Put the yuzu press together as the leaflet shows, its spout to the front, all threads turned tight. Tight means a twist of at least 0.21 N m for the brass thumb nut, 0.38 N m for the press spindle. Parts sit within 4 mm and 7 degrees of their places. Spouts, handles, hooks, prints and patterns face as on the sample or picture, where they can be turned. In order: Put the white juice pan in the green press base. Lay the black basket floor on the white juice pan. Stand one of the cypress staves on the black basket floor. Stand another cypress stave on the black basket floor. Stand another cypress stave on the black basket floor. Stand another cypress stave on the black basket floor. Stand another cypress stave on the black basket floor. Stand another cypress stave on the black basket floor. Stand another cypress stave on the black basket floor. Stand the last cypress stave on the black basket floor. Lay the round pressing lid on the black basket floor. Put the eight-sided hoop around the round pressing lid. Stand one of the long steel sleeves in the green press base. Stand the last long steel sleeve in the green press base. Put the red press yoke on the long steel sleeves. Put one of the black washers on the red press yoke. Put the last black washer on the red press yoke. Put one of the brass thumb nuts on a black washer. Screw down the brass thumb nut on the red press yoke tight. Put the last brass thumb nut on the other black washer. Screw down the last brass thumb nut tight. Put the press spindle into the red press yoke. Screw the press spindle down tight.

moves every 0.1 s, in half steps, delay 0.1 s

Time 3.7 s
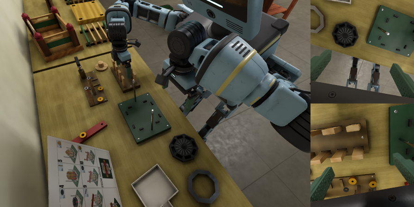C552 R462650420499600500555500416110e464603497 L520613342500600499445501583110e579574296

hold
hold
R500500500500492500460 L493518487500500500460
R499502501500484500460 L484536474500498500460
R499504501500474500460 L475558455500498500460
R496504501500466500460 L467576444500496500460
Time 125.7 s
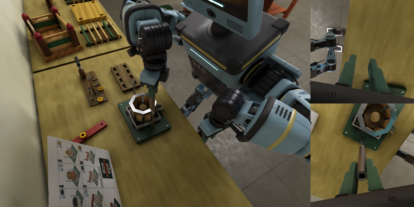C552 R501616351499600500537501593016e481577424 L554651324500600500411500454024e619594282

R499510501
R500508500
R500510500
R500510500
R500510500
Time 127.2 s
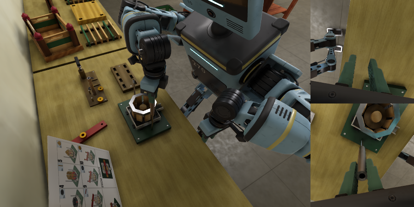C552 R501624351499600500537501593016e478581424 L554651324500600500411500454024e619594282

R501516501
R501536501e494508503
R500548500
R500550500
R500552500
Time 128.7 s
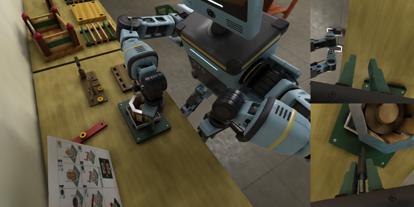C552 R501659351499600500537501593016e473598423 L554651324500600500411500454024e619594282

R500502500
hold
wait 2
R500502500500500500518
hold
hold
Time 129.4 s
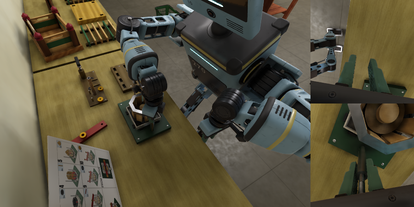C552 R501659351499600500538501593030e473598423 L554651324501600500411500454024e619594282

hold
hold
hold
hold
R500480500
R497458500
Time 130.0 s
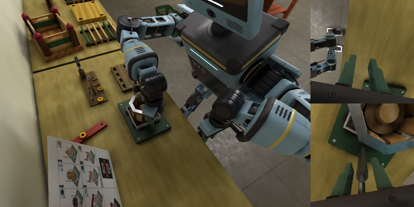C552 R501659351499600500537501593034e473598423 L554651324500600500411500454024e619594282

R497432500e507460507
R499418501
R493428504
R481452512500500500508
R457480530
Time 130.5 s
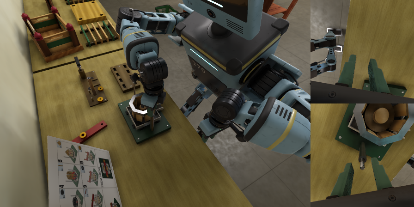C552 R500642351499600499537501593034e474589424 L554651324500600500411500454024e619594282

R433496546
R420506555e464504567
R417508558
R417508558
R415508558
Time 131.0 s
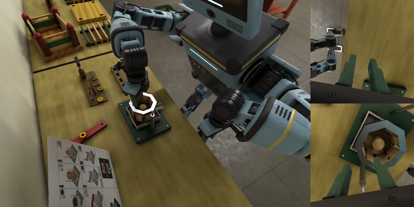C552 R483640363499600499537501593042e467590439 L554651324500600500411500454024e619594282

R415508558e478512567
R416508559e482510566
R416506559e485512560
R416508559e488512558
R415508558500500500500e491512552
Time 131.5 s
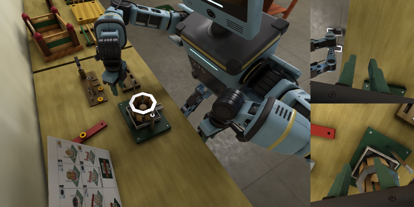C552 R458642381499600499537501593042e461594460 L554651324500600500411500454024e619594282

R416508557e494512549
R417508558e496512545
R416506559e497508538
R415506558
R416510557
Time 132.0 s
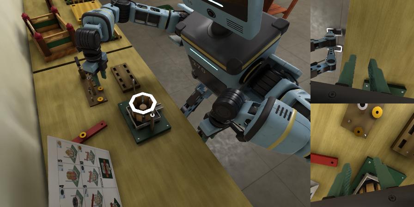C552 R437644395500600499537501593042e460596470 L554651324500600500411500454024e619594282

R426508550
R439512543
R462520527
R481526512
R493518504
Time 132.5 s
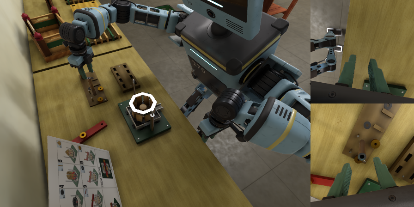C552 R420648408500600499537501593042e459600475 L554651324500600500411500454024e619594282

hold
hold
hold
R500516500e499500499
R500532500e500506503
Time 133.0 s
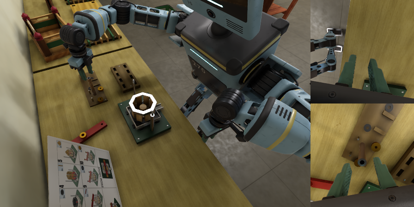C552 R419651408499600499537501593042e459601475 L554651324500600500411500454024e619594282

R500542500
R500544500
R501534499
R501522499
hold
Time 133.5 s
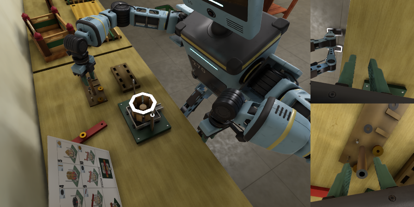C552 R419660408499600499538501593042e459605475 L554651324501600500411500454024e618594282

R500504500
R500500500500500500460
R500500500500500500460
R500500500500500500468
hold
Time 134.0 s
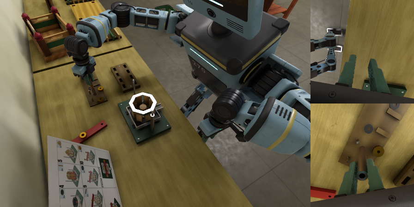C552 R419661408499600499538501593017e459606475 L554651324500600500411500454024e618594282

hold
hold
R501480499
R509460497
R531442493
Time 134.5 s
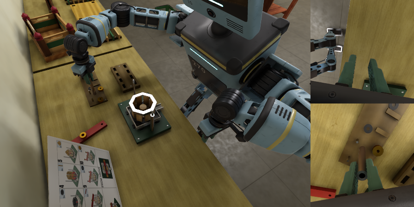C552 R420657408499600499538501593016e459604475 L554651324501600500411500454024e618594282

R557432488e505464512 Le500502500
R570428484e508460512
R576430484
R577432483
R577434483
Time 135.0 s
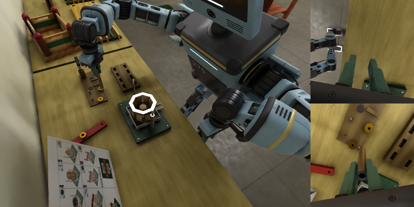C552 R438639404499600499537501593016e460595478 L554651324501600500411500454024e619594282

R578432481
R578432481e510460490
R578432481e513454488
R578432484
R580438483
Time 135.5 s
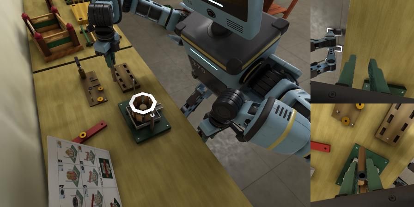C552 R459621399499600499537501593016e463585475 L554651324501600500411500454024e618594282

R581444482
R577460483500500500500
R566478485
R543504490
R521520496
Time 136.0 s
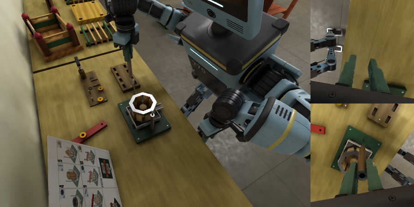C552 R476613395499600499537502593016e465579470 L554651324500600500411500454024e618594282

R507518499
hold
hold
hold
R500502500
R500506500e501496501
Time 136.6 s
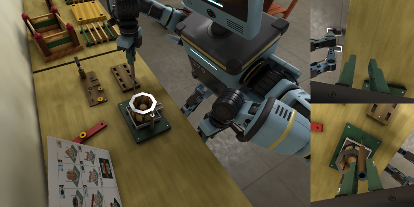C552 R478616395499600499537501593016e465580469 L554651324500600500411500454024e619594282

R500508500501500501500
R500508500
R500510500
R500510500
R500510500
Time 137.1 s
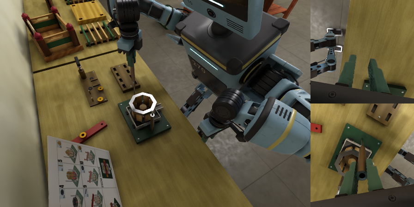C552 R478619395498600499537501593016e465580469 L554651324501600500411500454024e619594282

R500510500
R500510500
R500508500
R500508500
R500510500
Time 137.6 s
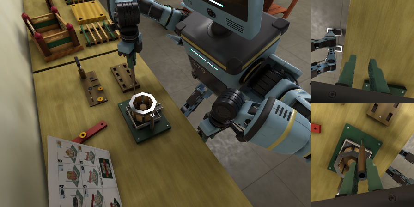C552 R478621395499600500537501593016e464581469 L554651324501600500411500454024e619594282

R500510500
R500508500
R500508500
R500498500
hold
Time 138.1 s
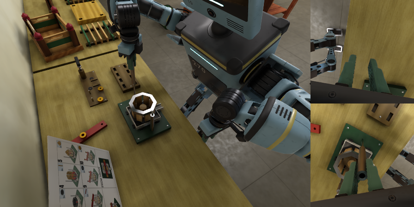C552 R478622395498600500537501593016e464582469 L554651324500600500411500454024e619594282

hold
hold
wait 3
R501500499
hold
R503498500
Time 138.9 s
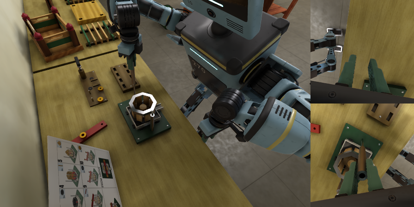C552 R478623395499600500537501593016e464582469 L554651324500600500411500454024e619594282

R503498503
R500500503
hold
R499500501
R497500500
